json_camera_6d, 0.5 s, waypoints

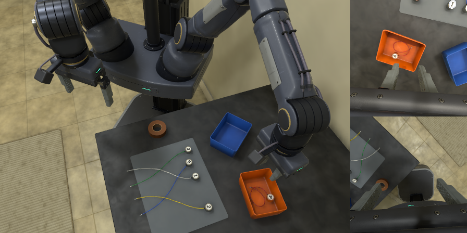R -223 -58 709, 0 59 81, -92 -31 23, 110. L 235 130 687, 0 58 81, -43 -73 52, 38. Camera 1567, 0 -59 -81
{"right": {"position": [-0.223, -0.058, 0.709], "rotation": [-0.385, 0.748, -0.541, -0.923, -0.310, 0.227], "gripper": 0.110}, "left": {"position": [0.235, 0.130, 0.687], "rotation": [-0.902, 0.349, -0.253, -0.431, -0.734, 0.524], "gripper": 0.038}}

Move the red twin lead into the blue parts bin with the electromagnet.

{"right": {"position": [-0.223, -0.058, 0.709], "rotation": [-0.385, 0.748, -0.541, -0.923, -0.310, 0.228], "gripper": 0.110}, "left": {"position": [0.265, 0.193, 0.721], "rotation": [-0.983, 0.147, -0.107, -0.182, -0.796, 0.577], "gripper": 0.038}}
